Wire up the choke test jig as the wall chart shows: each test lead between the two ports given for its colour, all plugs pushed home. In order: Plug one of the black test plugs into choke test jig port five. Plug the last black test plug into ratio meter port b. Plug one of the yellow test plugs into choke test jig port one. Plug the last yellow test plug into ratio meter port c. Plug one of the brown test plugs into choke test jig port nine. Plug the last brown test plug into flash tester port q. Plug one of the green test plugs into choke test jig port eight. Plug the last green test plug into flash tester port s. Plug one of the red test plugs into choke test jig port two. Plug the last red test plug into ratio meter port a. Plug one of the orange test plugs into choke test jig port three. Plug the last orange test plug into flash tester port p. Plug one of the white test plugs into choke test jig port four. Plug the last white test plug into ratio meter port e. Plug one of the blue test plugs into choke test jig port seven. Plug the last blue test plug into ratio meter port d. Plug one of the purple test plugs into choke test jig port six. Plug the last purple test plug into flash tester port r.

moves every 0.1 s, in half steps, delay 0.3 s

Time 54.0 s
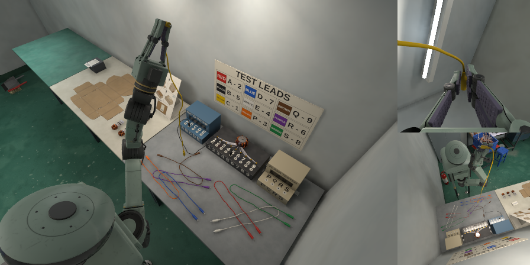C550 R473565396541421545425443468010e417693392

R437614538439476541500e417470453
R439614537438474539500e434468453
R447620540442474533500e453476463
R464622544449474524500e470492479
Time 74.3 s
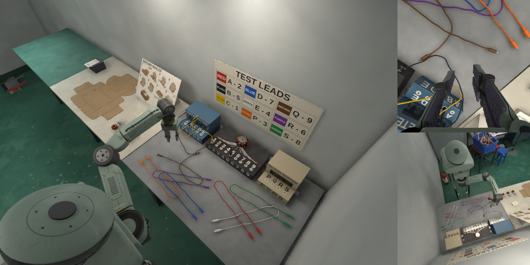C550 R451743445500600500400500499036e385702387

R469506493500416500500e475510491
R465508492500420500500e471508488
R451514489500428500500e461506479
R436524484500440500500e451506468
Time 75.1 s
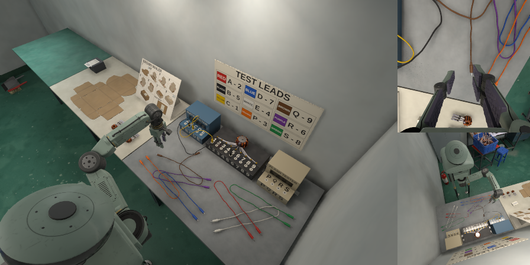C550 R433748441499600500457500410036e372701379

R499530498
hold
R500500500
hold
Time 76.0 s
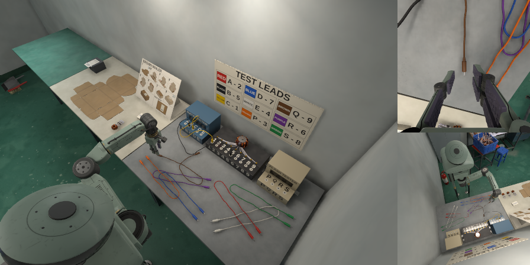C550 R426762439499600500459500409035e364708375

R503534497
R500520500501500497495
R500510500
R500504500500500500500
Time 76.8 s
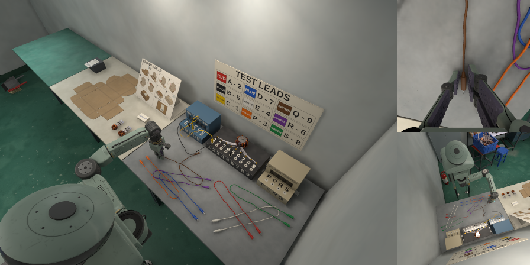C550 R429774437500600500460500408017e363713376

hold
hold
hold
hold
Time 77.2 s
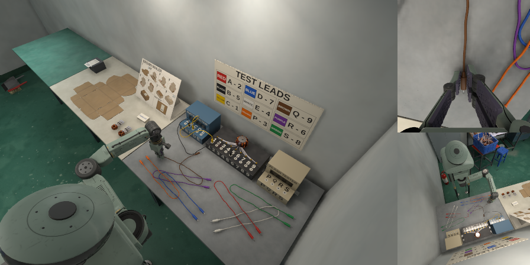C550 R429774438500600500460500408011e363713376

hold
R500470500504508500500
R500438500510518498500
R504402500522536496500e483462468
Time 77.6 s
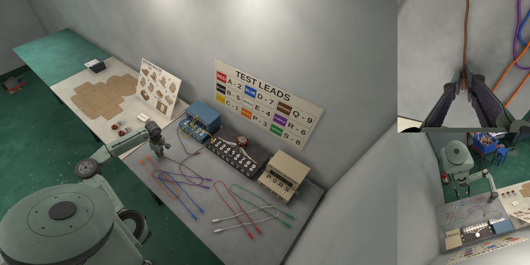C550 R429774438500600500460500408011e363713376

R508380499532552494500e474464456
R514366499538560494500e474470456
R521366498539564495500e476482462
R528368495540566497500e485488474
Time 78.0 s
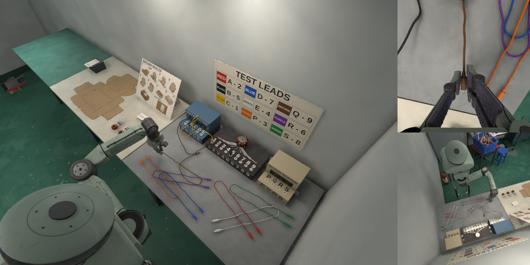C550 R430759438503599512443511418011e361709373

R534370493540566497500e488496481
R538368492540568499500e493502492
R541368490543568500500e499504503
R546374491544566502500e506502510
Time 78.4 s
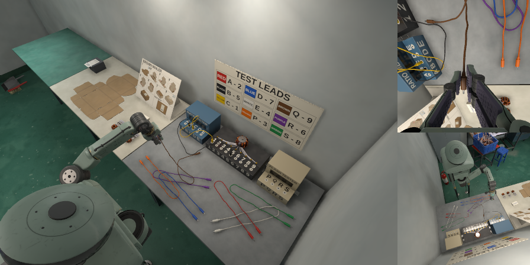C550 R435730437517592535414532460011e356704365

R548372490545568506500e516498518
R548372490547566510500e524492523
R547372488549562509500e530488527
R549370487552560512500e537482528
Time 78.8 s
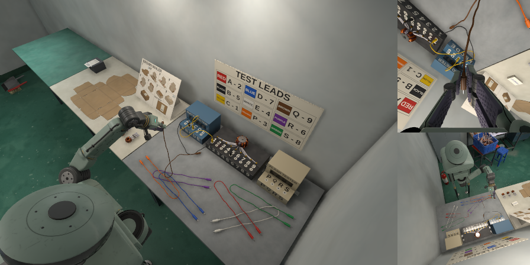C550 R444702435538579549408534517011e356703364

R549370487555558515500e543474528
R549372487556552517500e557480540
R547368488559548518500e573486553
R548372490561544519500e577480547
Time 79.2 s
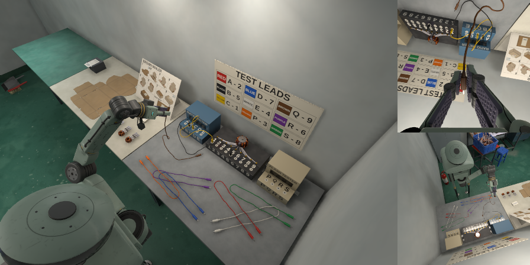C550 R454674432555564553425510565011e362700370

R548372490565538517500e579472538
R548368490569530518500e579466525
R548368490571524517500e577462515
R548370490570516515500
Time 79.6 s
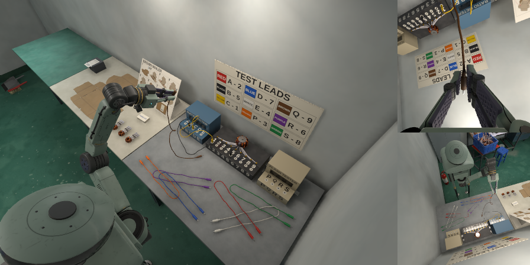C550 R464647429567549556453469583011e377695379

R547370488572508513500e555458493
R542378488568500508500e563468501
R538392492560494504500e573480510
R531414496546494503500e564490509
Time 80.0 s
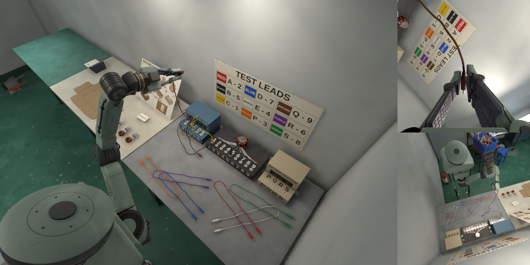C550 R474618427572527564473425561011e392686381

R520444496530494499500e543494505
R510472498516496498500e521500505
Re508502503
R501500502
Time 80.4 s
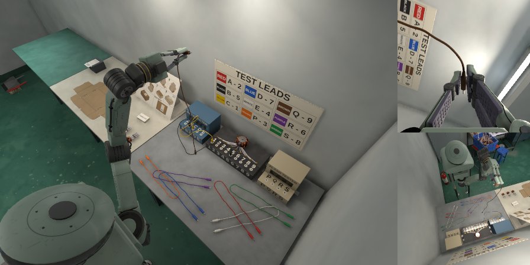C550 R481598424570504572476407528011e406680381

hold
hold
hold
hold
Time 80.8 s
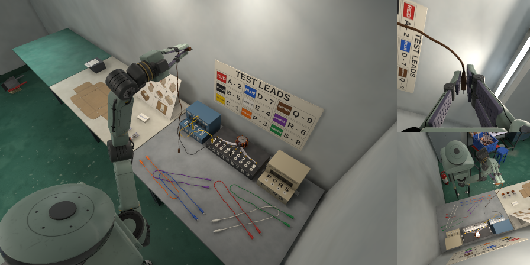C550 R481595424569500573475406523011e409681382

hold
hold
hold
hold
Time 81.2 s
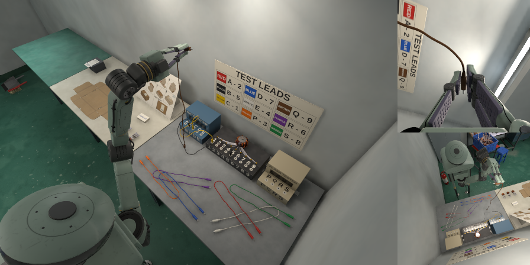C550 R481595424569500573475406523011e409681382

hold
hold
hold
hold
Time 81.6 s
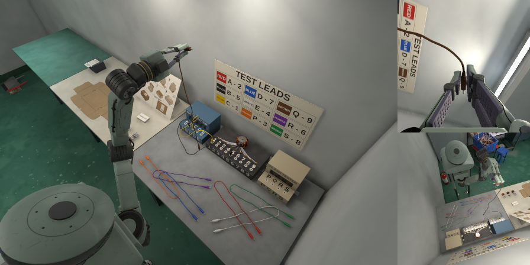C550 R481595424569500573475406523011e409681382

hold
hold
hold
hold
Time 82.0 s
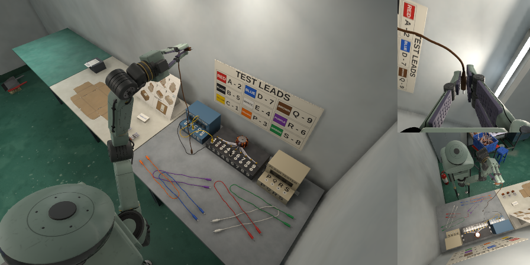C550 R481595424569500573475406523011e409681382

hold
hold
hold
hold
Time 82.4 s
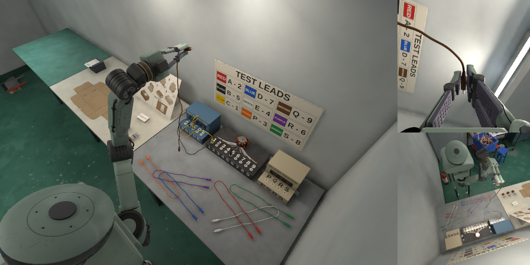C550 R481595424569500573475406523011e409681382

hold
hold
hold
hold
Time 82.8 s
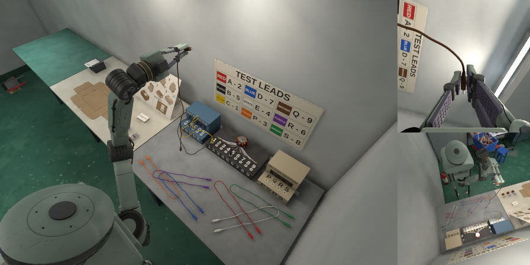C550 R481595424569500573475406523011e409681382

hold
hold
hold
hold
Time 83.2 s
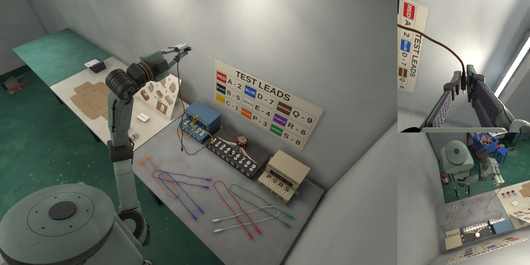C550 R481595424569500573475406523011e409681382

hold
hold
hold
hold
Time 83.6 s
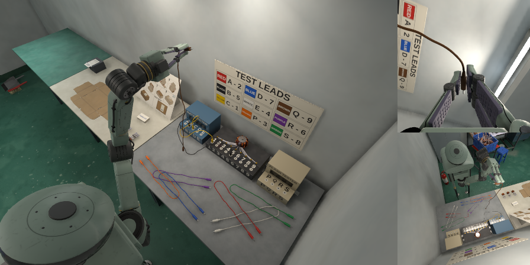C550 R481595424569500573475406523011e409681382

hold
hold
hold
hold
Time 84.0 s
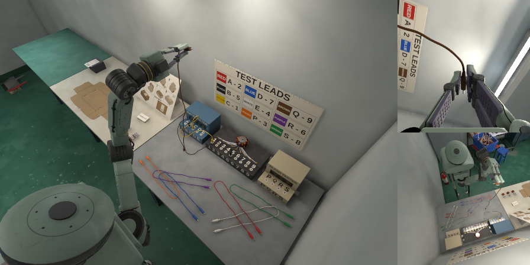C550 R481595424569500573475406523011e409681382

hold
hold
hold
hold
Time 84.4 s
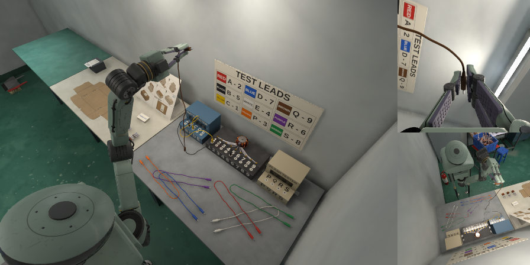C550 R481595424569500573475406523011e409681382

hold
hold
hold
hold
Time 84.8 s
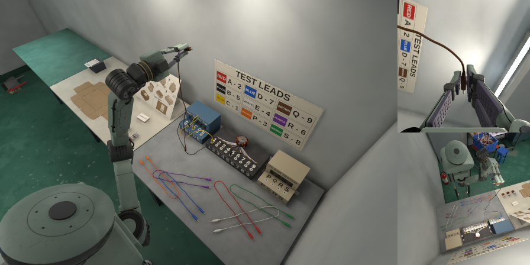C550 R481595424569500573475406523011e409681382

hold
hold
hold
hold
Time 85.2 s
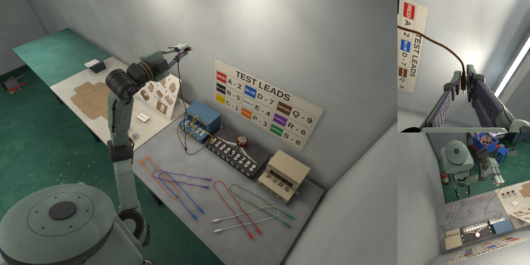C550 R481595424569500573475406523011e409681382

hold
hold
hold
hold
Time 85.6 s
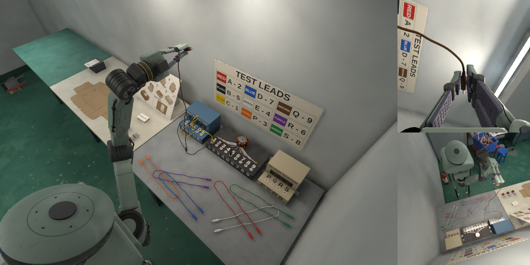C550 R481595424569500573475406523011e409681382

hold
hold
hold
hold
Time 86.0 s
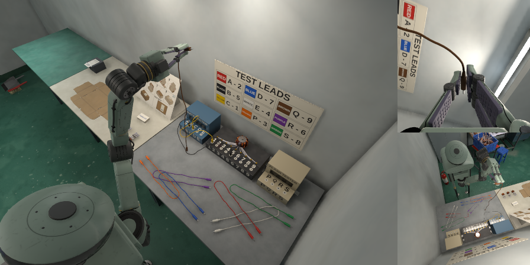C550 R481595424569500573475406523011e409681382

hold
hold
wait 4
R475510497503498501500
R448524493509496501500
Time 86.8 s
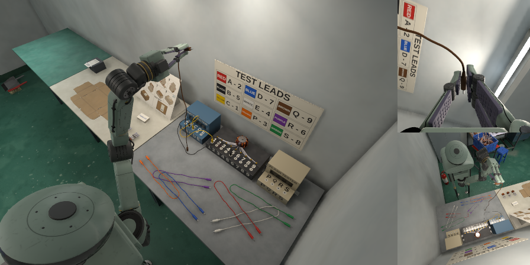C550 R481595424569500573475406523011e409681382

R412538490517494500500
R392546487522490502500
R384552483524488501500
R386556483524484501500
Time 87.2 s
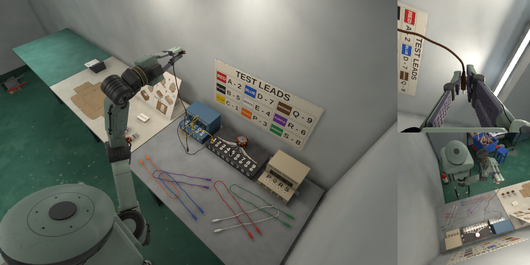C550 R474599423567496574475405518011e405684384

R398570480523484504500e417594503
R423584479521484509500e426596497
R472600477519486516500e448592499
R521608477518490523500e471580503
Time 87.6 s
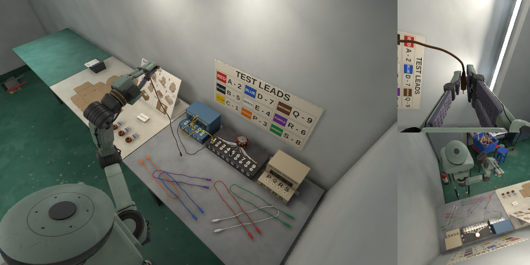C550 R449611419559482579474403498011e386703388

R563604480515494528500e489556504
R588592484512498532500
R601586484511500534500
R604584485511500534500
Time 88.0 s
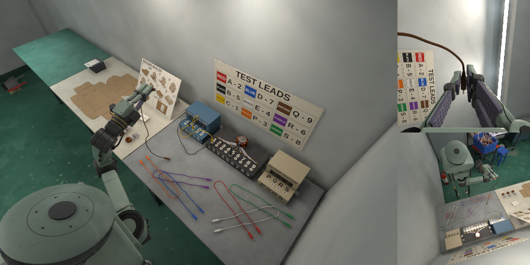C550 R444629415554477581485403483011e375723388

R602582486511500534500
R602584486513502533500
R604584485514504535500
R599582485511504534500e528480511
